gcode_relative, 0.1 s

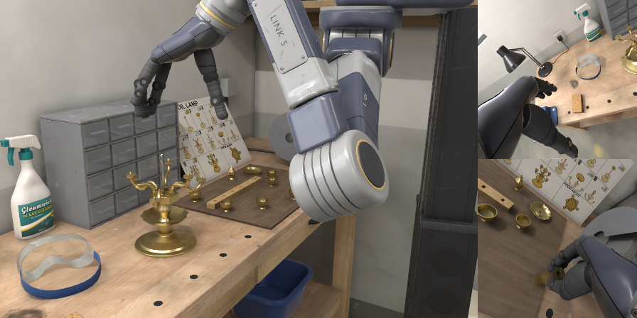R 254 -609 84, 0 0 -100, 96 -30 0, 8, tips 14 30 124, 25 52 126, 7 56 125, -10 40 63, -21 39 57. L 322 372 414, 0 0 -100, -100 0 0, 96, tips 15 12 123, 21 -106 124, 4 -106 125, -13 -107 122, -28 -104 102. Base. Camera 47 1016 536, 27 -92 -28, -96 -28 0

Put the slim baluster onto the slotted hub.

T1 G91 G1 X0.6 Y1.1 Z6.0 A0.0 B0.1 C0.2 S0.0
T1 M100 (little) 0.2 0.0 -1.2
